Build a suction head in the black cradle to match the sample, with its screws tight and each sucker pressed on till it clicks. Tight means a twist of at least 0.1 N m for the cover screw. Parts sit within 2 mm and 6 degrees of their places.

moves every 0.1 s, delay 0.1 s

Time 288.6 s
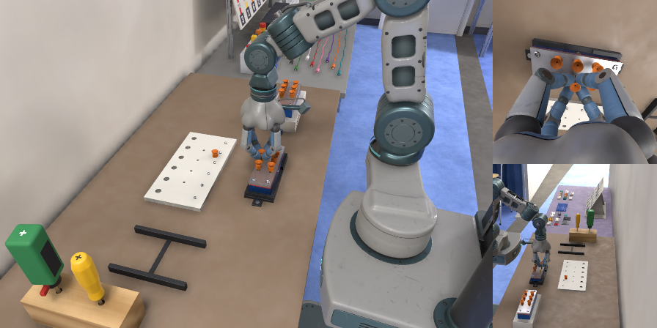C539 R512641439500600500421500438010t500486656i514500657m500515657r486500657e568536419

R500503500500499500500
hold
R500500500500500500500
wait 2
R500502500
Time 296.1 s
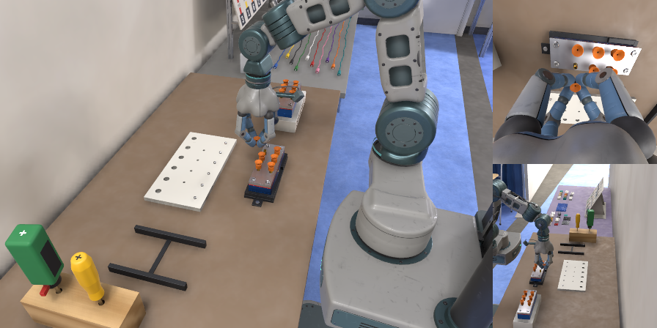C539 R510637448499600501419500442010t500487656i515500656m500515657r486500657e567537421

R504510499499498500500
R501509500
R501506500
R500503500
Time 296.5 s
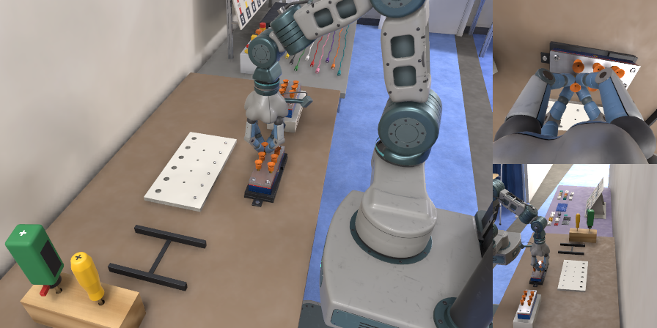C539 R514641447500600500421500438010t500487656i515500656m500515657r486500657e569537421

hold
hold
hold
R500502500
R500504500
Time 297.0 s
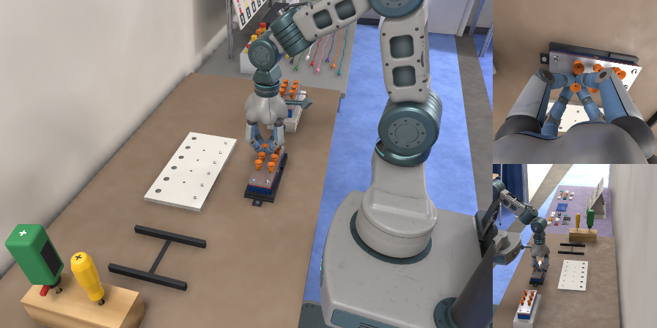C539 R514642447500600500421500438010t500487656i515500656m500515657r486500657e568537421

R500505500
R500504500
R500504500
hold
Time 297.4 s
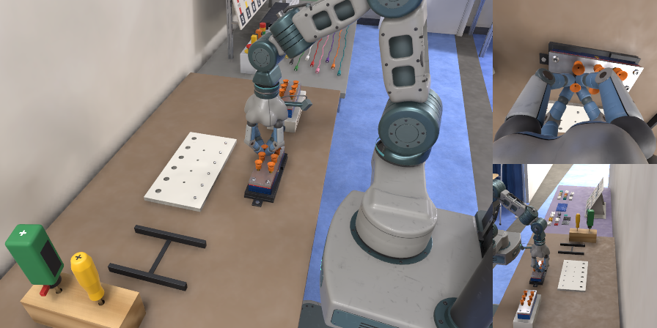C539 R514643447499600500421499438010t500487656i514500656m500515657r486500656e567537421

hold
R501501500
R501498500
hold
